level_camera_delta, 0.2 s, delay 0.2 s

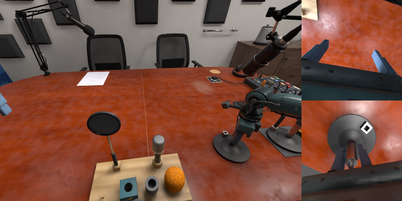R 364 454 356, 0 100 0, 55 1 84, 31. L -431 211 247, 0 100 0, -100 0 -9, 110. Base. Camera 525, 0 58 81, 100 0 0

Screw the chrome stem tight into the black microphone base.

R500500500500500500469 L500500500 B500500500
